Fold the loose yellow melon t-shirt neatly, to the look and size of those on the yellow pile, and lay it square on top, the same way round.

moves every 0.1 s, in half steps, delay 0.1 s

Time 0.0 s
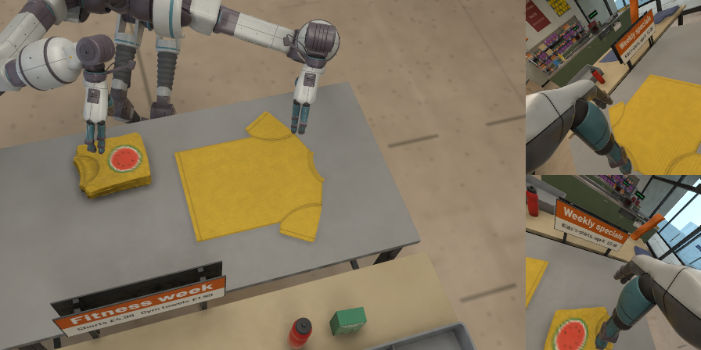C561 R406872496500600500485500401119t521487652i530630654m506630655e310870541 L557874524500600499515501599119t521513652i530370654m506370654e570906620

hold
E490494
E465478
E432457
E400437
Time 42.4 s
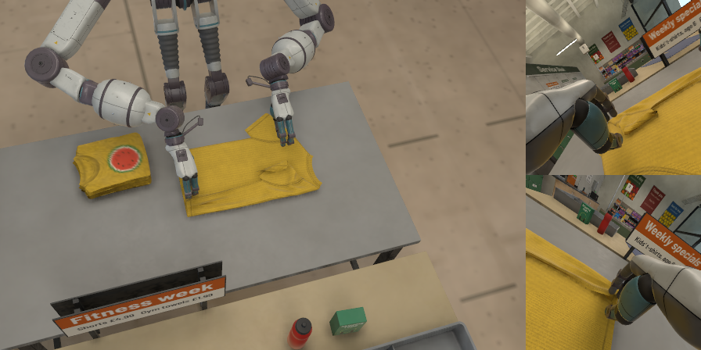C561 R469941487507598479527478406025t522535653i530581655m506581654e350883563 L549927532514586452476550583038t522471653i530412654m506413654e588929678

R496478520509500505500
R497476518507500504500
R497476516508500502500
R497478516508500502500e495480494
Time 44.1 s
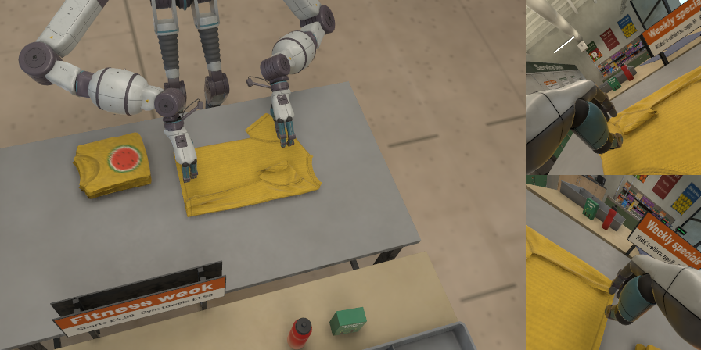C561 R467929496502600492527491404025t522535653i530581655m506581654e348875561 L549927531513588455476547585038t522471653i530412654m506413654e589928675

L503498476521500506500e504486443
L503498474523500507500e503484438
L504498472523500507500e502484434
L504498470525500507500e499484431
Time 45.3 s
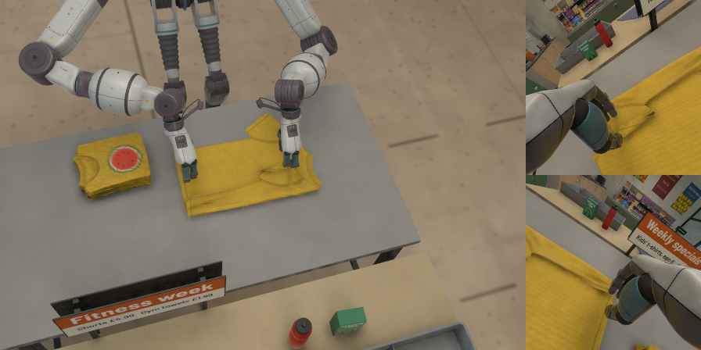C561 R467929496502600492527492404025t522535653i530581655m506581654e348875561 L551929515497600509473491596038t522471653i530413654m506413654e585917633

L501522482523498507500
L501526488521500506500
L500528494515500504500
L498530499512500503500
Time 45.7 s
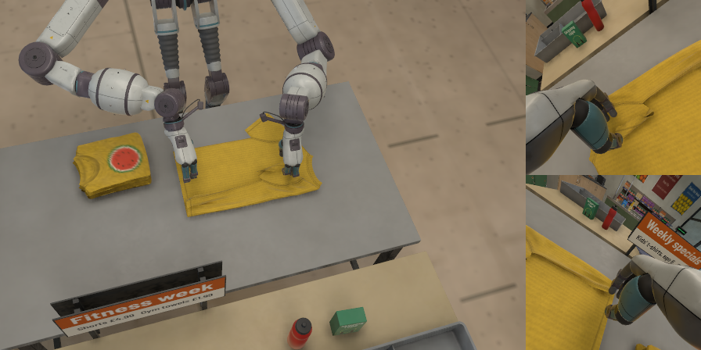C561 R467929496502600492527492404025t522535653i530581655m506581654e348875561 L551934511492596526474473593038t522471653i530413654m506413654e581914624

L497528503508500502500
L498524506506500502500
L498514508
L497506510
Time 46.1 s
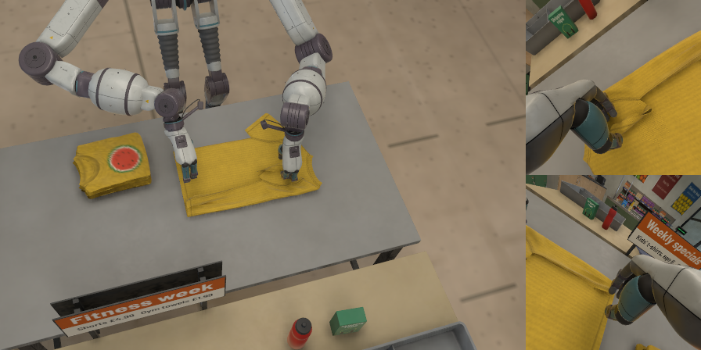C561 R467929496502600492527491404025t522535653i530581655m506581654e348875561 L551939512490594533474466590038t522471653i530413654m506413654e579915623

L497502512
L496500513
L496500515
L496500515
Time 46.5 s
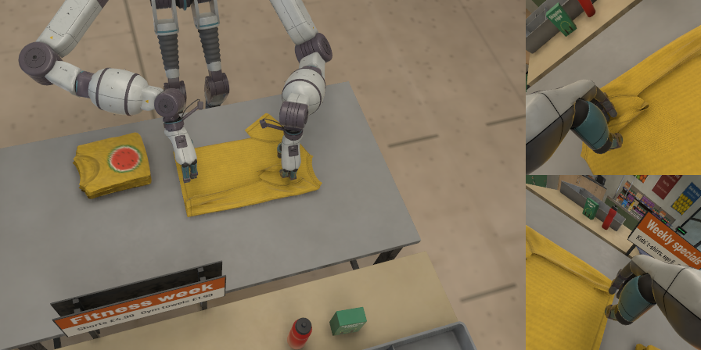C561 R467929496502600492527492404025t522535653i530581655m506581654e348875561 L550940514490594533474466590038t522471653i530413654m506413654e580916624

L495498517
L495496517
L494496519
L494496519
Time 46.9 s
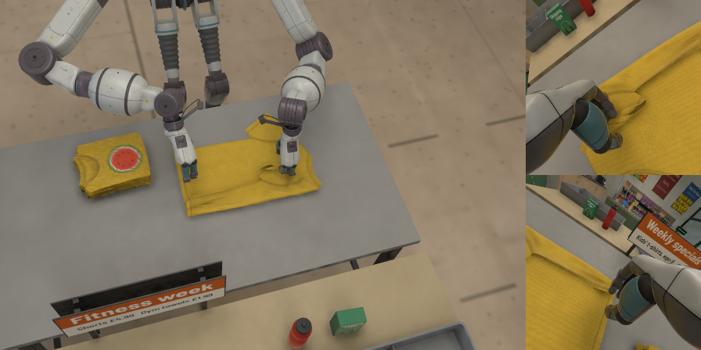C561 R467929496503600492527492404025t522535653i530581655m506581654e348875561 L549940518490594533474466590038t522471653i530413654m506413654e581917627

L496496522
L496496522
L494500521
L493502523
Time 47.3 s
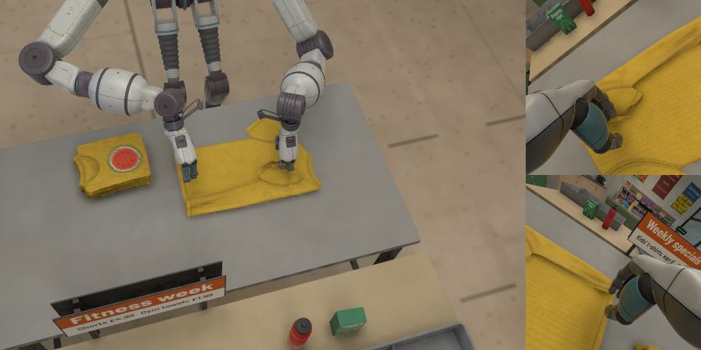C561 R467929496503600492527492404025t522535653i530581655m506581654e348875561 L548939522490594533474466590038t522471653i530413654m506413654e582918630

L495504524
L495504524
L493506525
L492506527
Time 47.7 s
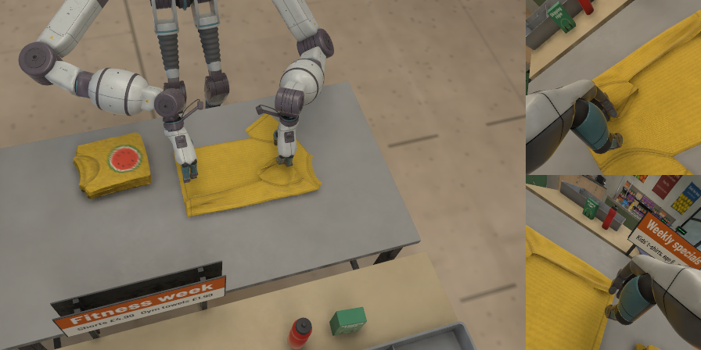C561 R467929496503600492527492404025t522535653i530581655m506581654e348875561 L547940527490594533474466590038t522471653i530413654m506413654e583920634

L495504526e510502517
L495502524
L496500522500500500500
L494498521498500499500
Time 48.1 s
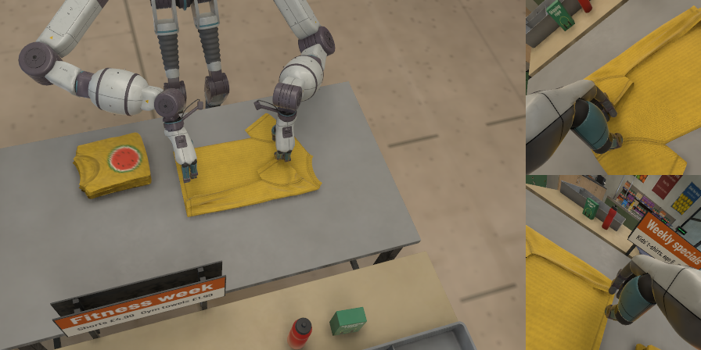C561 R467929496503600492527492404025t522535653i530581655m506581654e348875561 L545940533490594533474466590038t522471653i530412654m506413654e584921638

L494496519496500499500
L495496517496500499500
L496494515496500499500
L498492514496500499500
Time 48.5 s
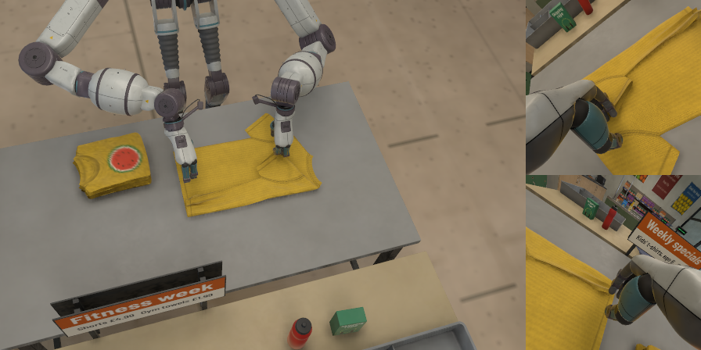C561 R467929496503600492527491404025t522535653i530581655m506581654e348875561 L544940537491595530474468591038t522471653i530412654m506413654e585922642

L499490512496500499500
L497490510496500499500
L497492510496500499500
L497492510496500499500
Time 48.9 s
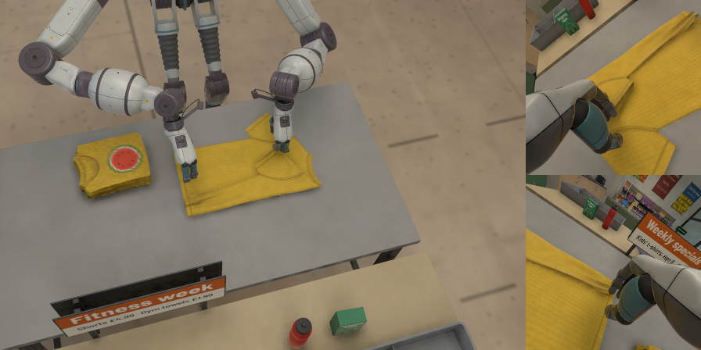C561 R467929496503600492527492404025t522535653i530581655m506581654e348875561 L544938539492596527474472592038t522471653i530412654m506413654e586922645

L498492508
L498492506498500499500
L498492506498500499500
L500494506496500499500
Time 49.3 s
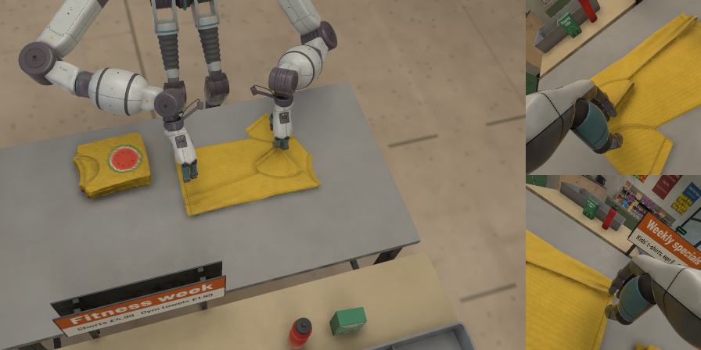C561 R467929496502600492527492404025t522535653i530581655m506581654e348875561 L543936541493597525474474593038t522471653i530412654m506413654e587922647

L501496502
hold
hold
hold
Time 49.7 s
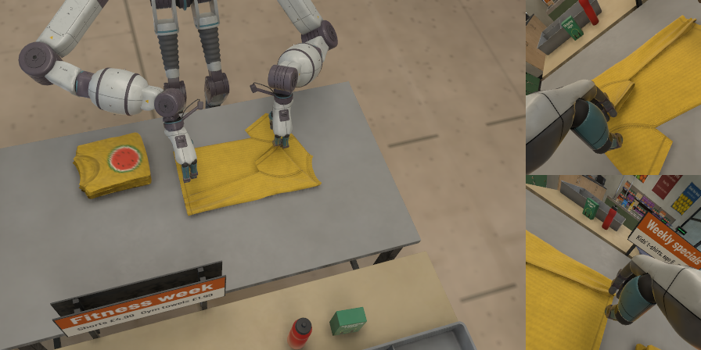C561 R467929496502600492527491404025t522535653i530581655m506581654e348875561 L543935542493597523473476593038t522471653i530412654m506413654e588922648

hold
L501498496500506500500t500502500i500498500m500497500
L502496492498512501500t500506500i500494500m500494500
L503494488496516501500t500509500i500491500m500491500
L504494487495518503500t500511500i500490500m500490500
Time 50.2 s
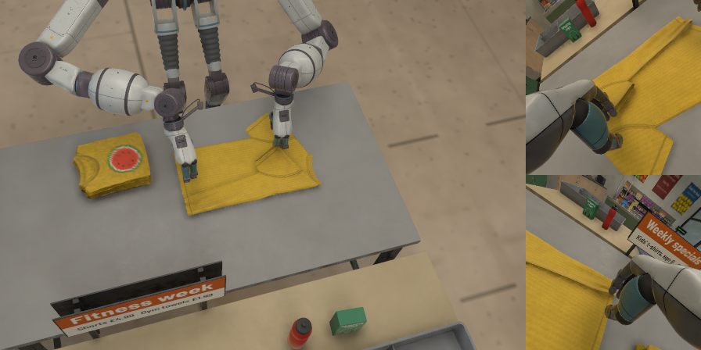C561 R467929496502600492527491404025t522535653i530581655m506581654e348875561 L543935541494597523478476595042t521473653i530410654m506410654e588922647

L502494486495518503500t500512500i500489500m500489500
L503494484495520503500t500512500i500489500m500489500
L503492482495522503500t500512500i500489500m500489500
L505492483495524503500t500511500i500489500m500489500
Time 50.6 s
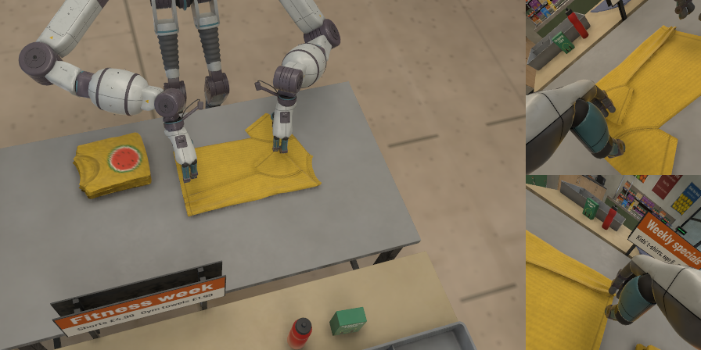C561 R467929496502600492527491404025t522535653i530581655m506581654e348875561 L544934538496598520492479597070t521487653i530397654m506397655e590920647

L505492483494524505500t500511500i500489500m500489500
L506492481494526505500t500511500i500489500m500489500
L504492478493528504500t500512500i500489500m500489500
L504492478493528504500t500511499i500493501m500489500
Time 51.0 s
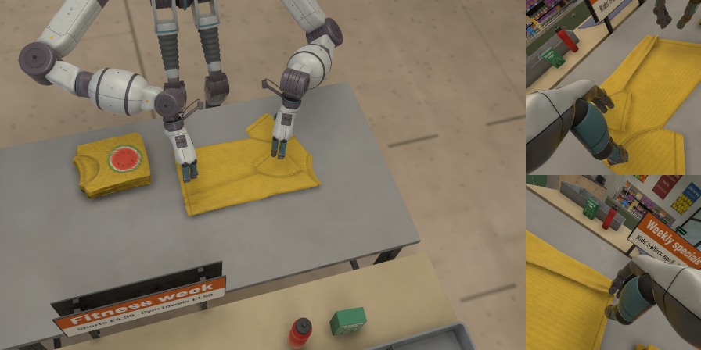C561 R467929496502600492527491404025t522535653i530581655m506581654e348875561 L545932533497598517510483598098t521501653i530383654m506383655e592918646

L505492476493528504500t500509499i500495501m500490500
L503490474493530504500i500495499
L503490474493532504500
L503490474494532505500
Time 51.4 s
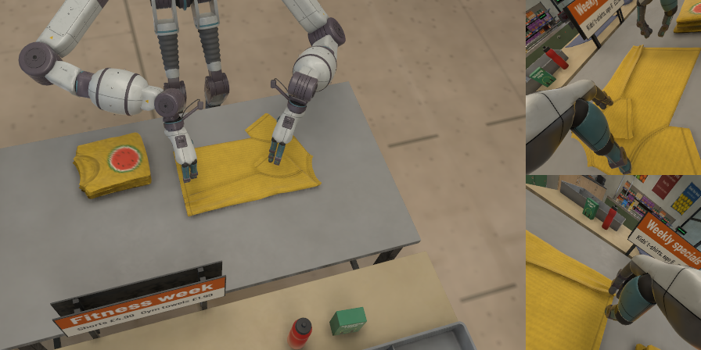C561 R467929496502600492527491404025t522535653i530581655m506581654e348875561 L546930528498599512532489594119t521514652i530373655m506370655e593915644

L502492471494530505500
L503492470495530503500
L503492470495530503500
L501490469495530503500
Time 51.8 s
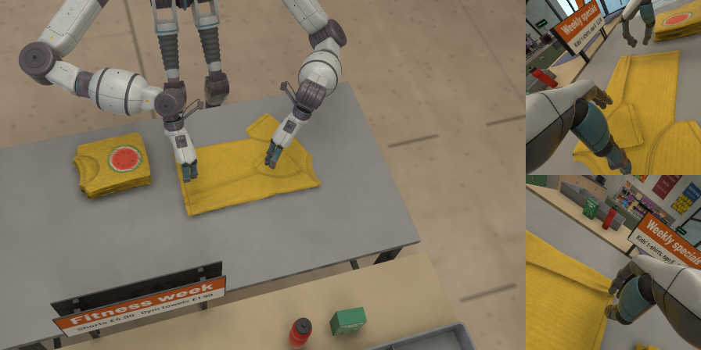C561 R467929496502600492527491404025t522535653i530581655m506581654e348875561 L546928522499600509554493584119t521514652i530370654m506370655e593912638

L501496469496532501500
L501498469496532501500
L501500469496530501500
L500504471496528501500
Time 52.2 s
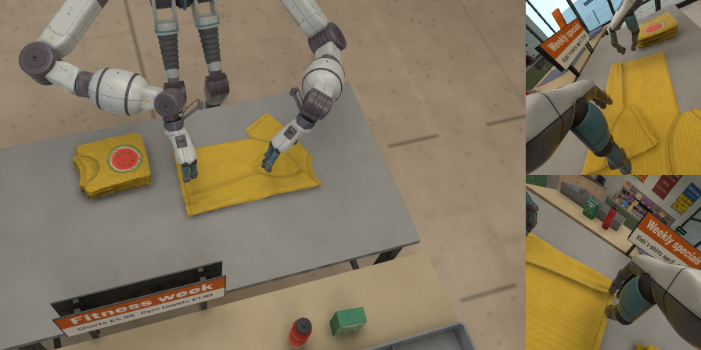C561 R467929496502600492527491404025t522535653i530581655m506581654e348875561 L547927515499600506572497569119t521514652i530370654m506370655e592909630

L500508473498528499500
L499512475498528499500
L499514475496526501500
L498520477496524501500
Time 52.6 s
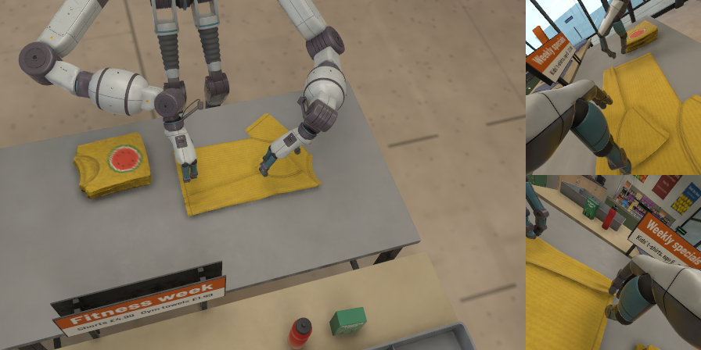C561 R467929496502600492527491404025t522535653i530581655m506581654e348875561 L547928509500600503585498552119t521514652i530370654m506370655e589906622

L500522479498524501500
L499526481498522499500
L499528481498516499500
L500530485498510499500
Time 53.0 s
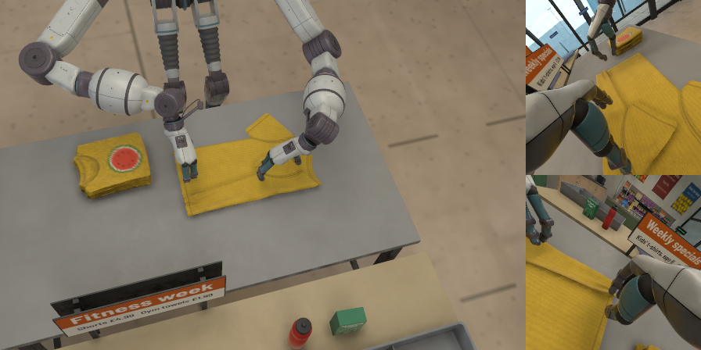C561 R467929496502600492527491404025t522535653i530581655m506581654e348875561 L546933504500600501593500536119t521514652i530370654m506370655e585904616

L499530487499508502500
L501530488499506502500
L501528488499506502500
L498524491
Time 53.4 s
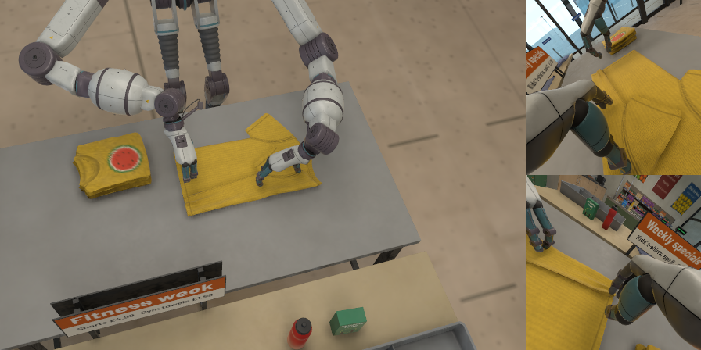C561 R467929496502600492527491404025t522535653i530581655m506581654e348875561 L546940501499600501596501530119t521514652i530370654m506370655e582904613

L497514495498502499500
hold
hold
hold
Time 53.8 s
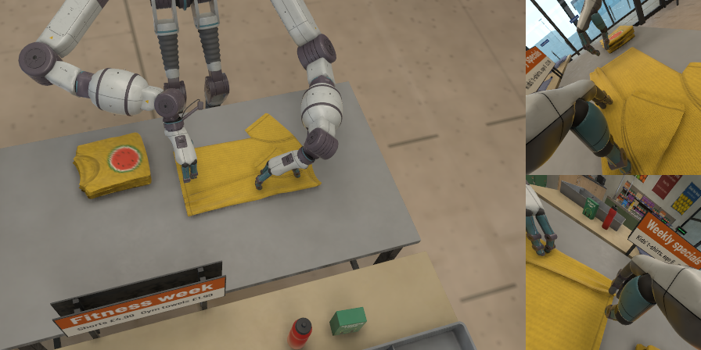C561 R467929496502600492527492404025t522535653i530581655m506581654e348875561 L546943500499600500596501528119t521514652i530370654m506370655e580905612

hold
L500502500
L500506500
L500508500
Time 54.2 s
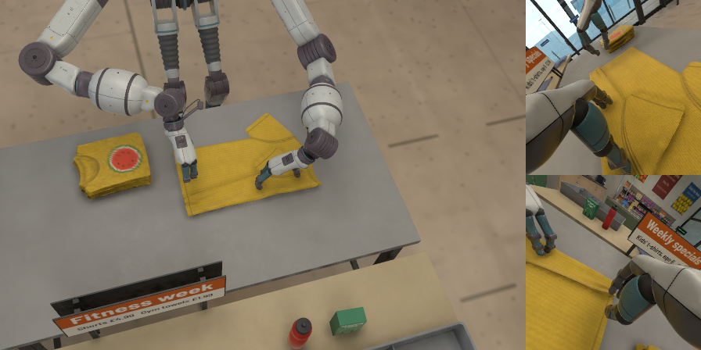C561 R467929496502600492527492404025t522535653i530581655m506581654e348875561 L546943500499600500596501528119t521514652i530370654m506370655e580905612

L500510500
L500510500
L500510500
L500500500
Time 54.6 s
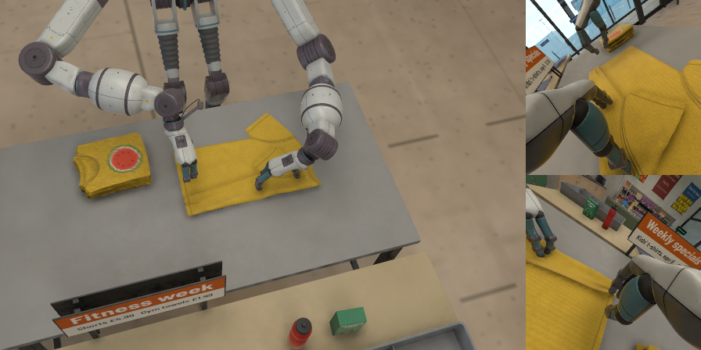C561 R467929496502600492527491404025t522535653i530581655m506581654e348875561 L546945500498600500596502528119t521514652i530370654m506370655e580905613

hold
hold
hold
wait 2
L501500496
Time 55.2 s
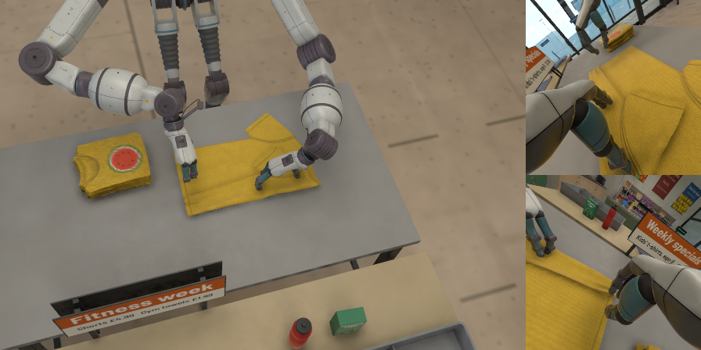C561 R467929496502600492527491404025t522535653i530581655m506581654e348875561 L546945500498600500596502528119t521514652i530370654m506370655e580905613

L502500494
L502500494
L502500492
L503500490
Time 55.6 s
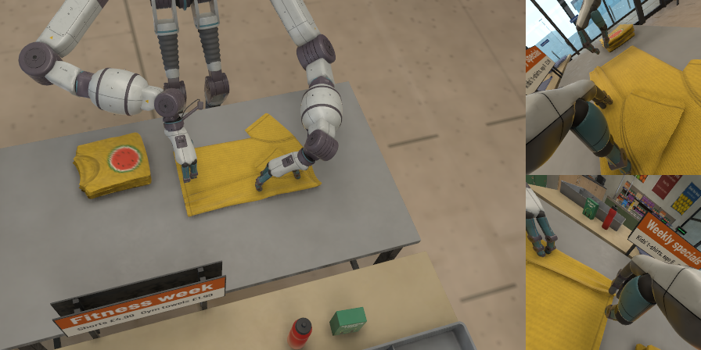C561 R467929496502600492527491404025t522535653i530581655m506581654e348875561 L546945499498600500596502528119t521514652i530370654m506369655e580905612

L503500490m500501499
L503502490
L503500490
L502500492
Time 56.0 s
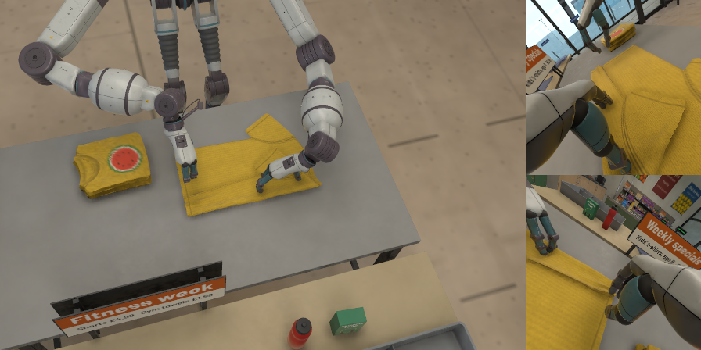C561 R467929496502600492527491404025t522535653i530581655m506581654e348875561 L547945497498600500596502528119t521514652i530370654m506370654e579904610

L502500492m500500501
L502502492
L502500494
hold
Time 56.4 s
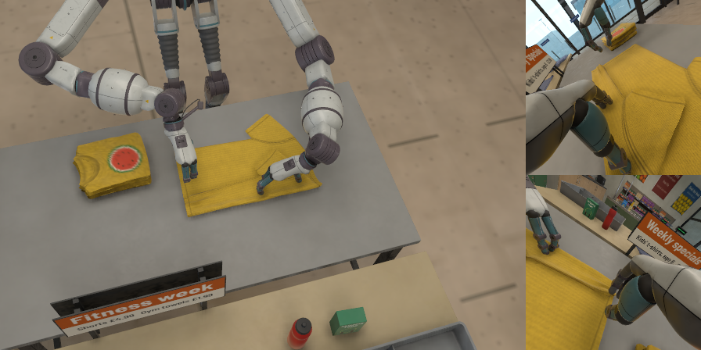C561 R467929496502600492527491404025t522535653i530581655m506581654e348875561 L548945495499600500596501528119t521514652i530370654m506370654e578903608

Lm500499500
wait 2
R512498508500496500500
R524498517502492501500
R531496523502490501500
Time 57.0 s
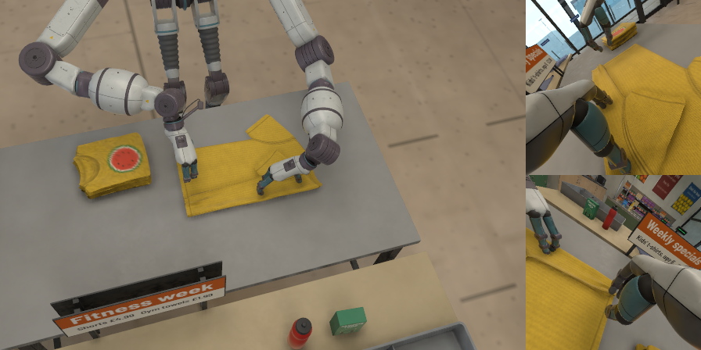C561 R468929497503600492528492404025t522535653i530581655m506581654e348876561 L548945495499600500596501528119t521514652i530370654m506369655e578903608

R534496526501490502500
R537496529501488502500 Lm499500500
R543496531502486501500e523500486
R546496534502484501500e525498484
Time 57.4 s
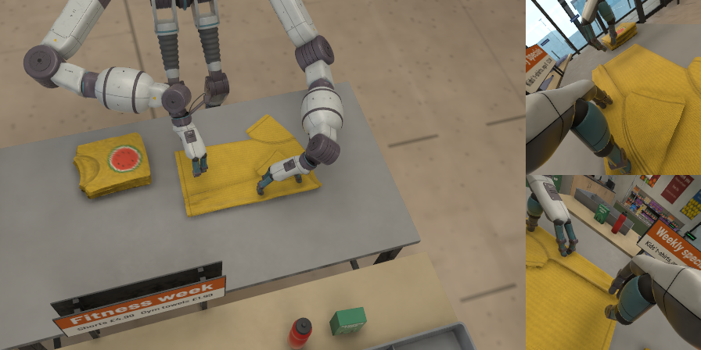C561 R475928502502600493536493407025t522535653i530581655m506581654e352877558 L548945495499600500596501528119t521514652i530370654m506369655e578903608

R550496535502484501500
R553498538504484501500
R553500540504482501500
R555502541504482501500
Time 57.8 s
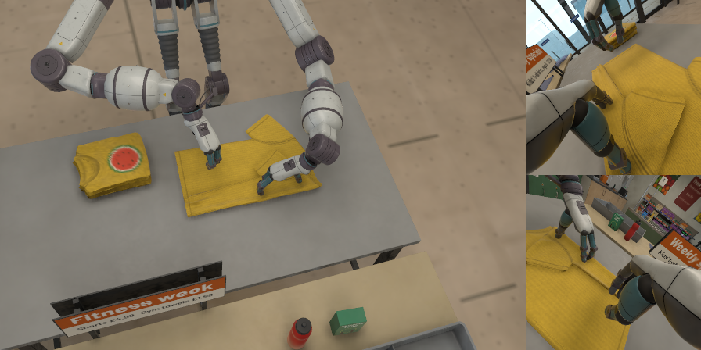C561 R486927510502600495547495412025t522535653i530581655m506581654e358877555 L548945495499600500596501528119t521514652i530370654m505369655e578903608

R555504541504482501500e538504484
R559506542502482501500e542502483 Lm500501500
R559508542501480502500
R557514541503480503500
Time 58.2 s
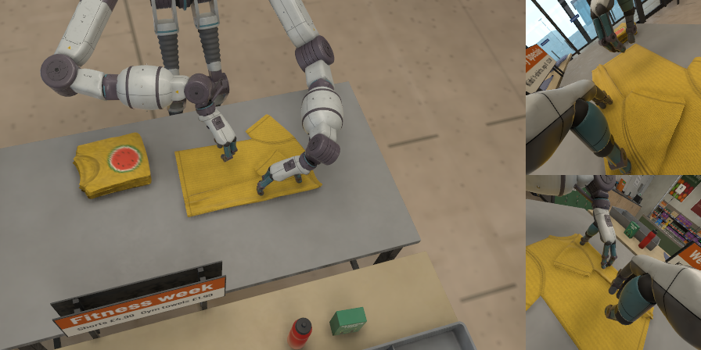C561 R498928519501600497558497419025t522535653i530581655m506581654e367879552 L548945495499600500596501528119t521514652i530370654m505370655e578903608

R555516539504482501500 Lm501500500
R554520536502482501500
R552524536502484501500e540512493
R550526535502484499500e539512495
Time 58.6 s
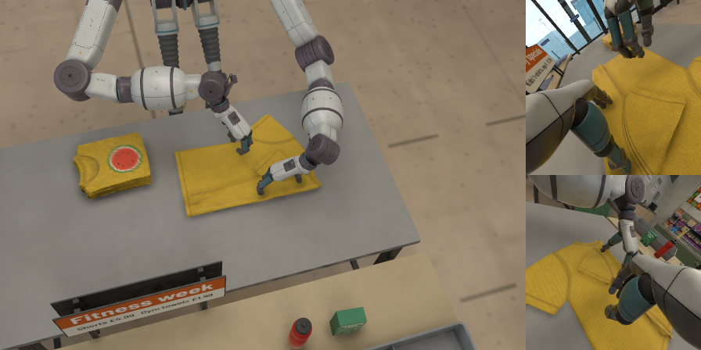C561 R510932527500600499569500428025t522535653i530581655m506581654e376882549 L548945495499600500596501528119t521514652i530370654m506370654e578903608

R547526532501486498500e537516496
R543528531500486500500e534518497
R542526529500488500500e534516499
R537524523501488498500 Lm499500500
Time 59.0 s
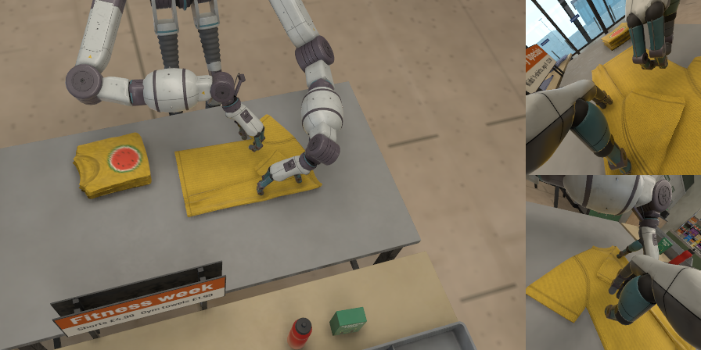C561 R520938535499600500577501436025t522535653i530581655m506581654e385885548 L548945495499600500596501528119t521514652i530370654m506370654e578903608

R535524525501490498500
R529522521500490500500
R524518517500492500500
R514510508
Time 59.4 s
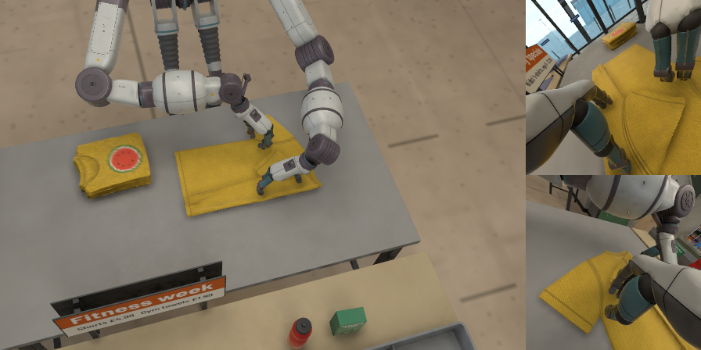C561 R528942540500600500582500442025t522535653i530581655m506581654e391888548 L548945495499600500596501528119t521514652i530370654m506370654e578903608

R505504504
hold
hold
hold
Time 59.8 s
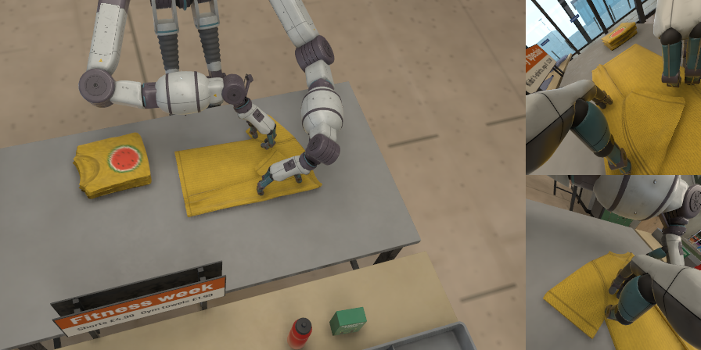C561 R530944541500600500582500443025t522535653i530581655m506581654e393889549 L548945495499600500596501528119t521514652i530370654m506370654e578902608

R500502500
R500506500
R500508500 Lm501500500
R500508500
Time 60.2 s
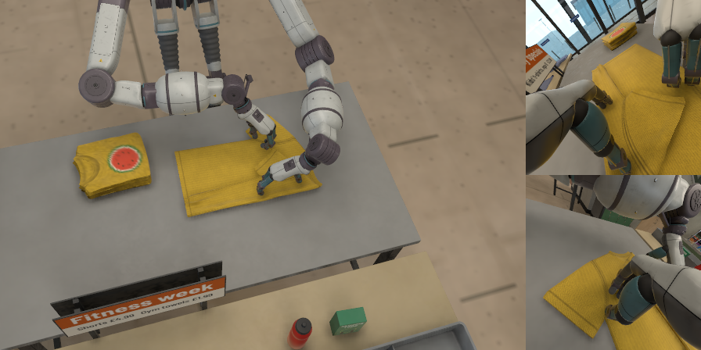C561 R530945541500600500582500443025t522535653i530581655m506581654e393889549 L548945495499600500596501528119t521514652i530370654m506370654e578902608

R500508500
R500508500
R500508500 Lm499500500
R500508500
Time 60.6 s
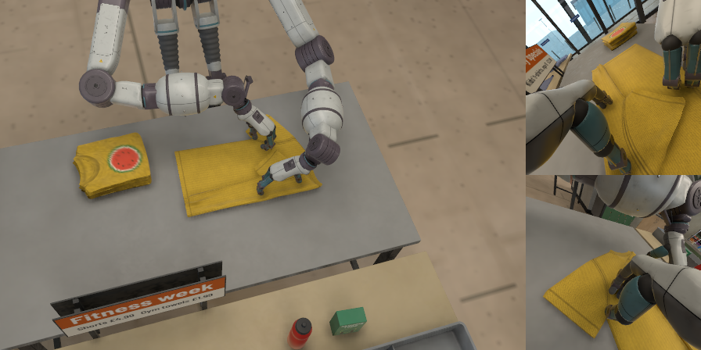C561 R530946541500600500583500444025t522535653i530581655m506581654e393890549 L548945495499600500596501528119t521514652i530370654m506370654e578902608

R500508500
R500508500
R500510500
hold
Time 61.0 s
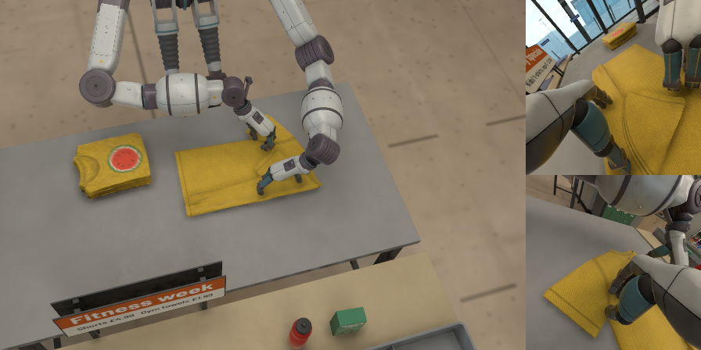C561 R530947541500600500583500444025t521535653i530581654m506581654e393891550 L548945495499600500596501528119t521514652i530370654m506370654e578902608

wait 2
Ri499500500
L501502498499502502500
hold
L501504498501500502500
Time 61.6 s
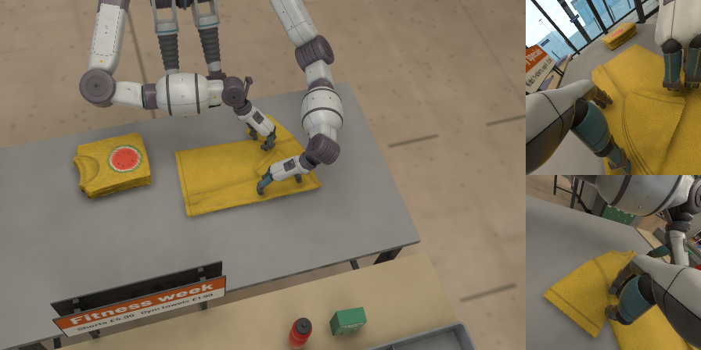C561 R530947541500600500583500444025t521535653i529581654m506581654e393891550 L548945495498600499596502527119t521514652i530370654m506370654e578902608

hold
hold
R501508498i501500501
L503502497500502500500
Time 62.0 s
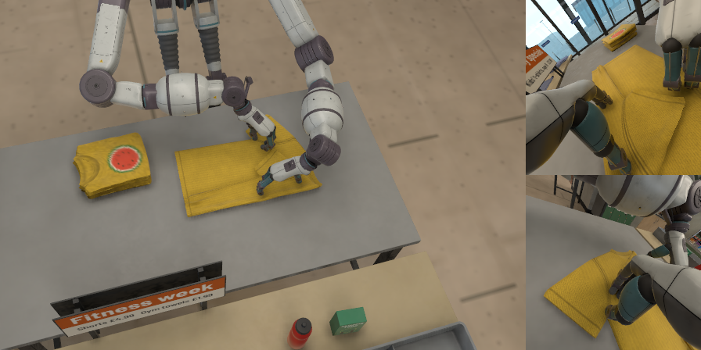C561 R530947541500600500583500444025t521535653i529581654m506581654e393891550 L547945495497600500596503527119t521514652i530370654m506370654e577902608

L504504495
R498508499t500500499 L502502492t500499500m501500500
Ri500501500 L502502492500502500500t500499500
L503504490
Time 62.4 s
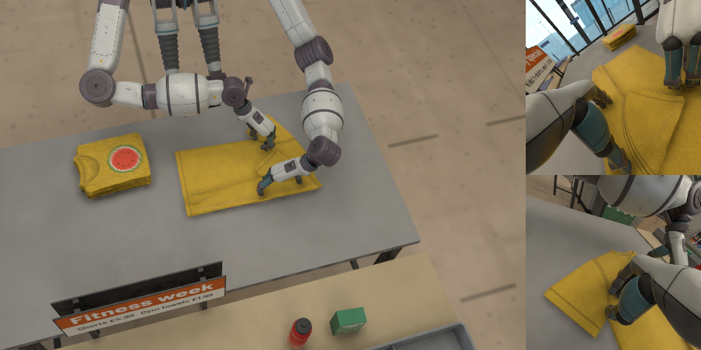C561 R530947541500600500583500443024t521535653i530580655m506581654e393891550 L548945494497600500596503526119t522514652i530370654m506370654e577902607

Ri500501500 L503504490500502500500
L503502490500504500500m499500500
Rt500500501i500502500 L503502490
R500508500 L501502488500502500500
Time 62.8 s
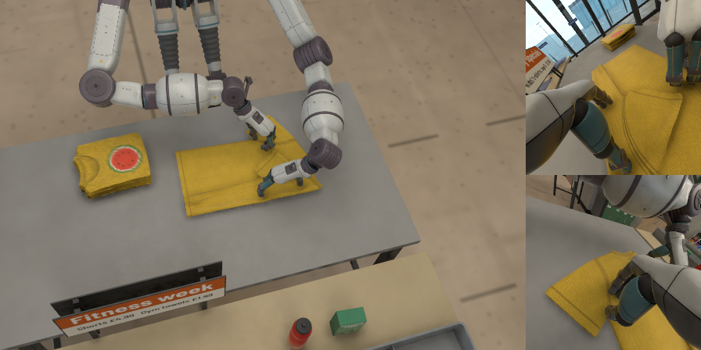C561 R530947541500600500583500444025t521535652i530580655m506581654e393891550 L548945492497600500597502524119t522514652i530370654m507370654e576900605

R500510500m499501501 L503504488498504499500t499499500
L503504488t499498500m499500500
R498508499 L503502488500502500500
L505502489500502500500t499496500
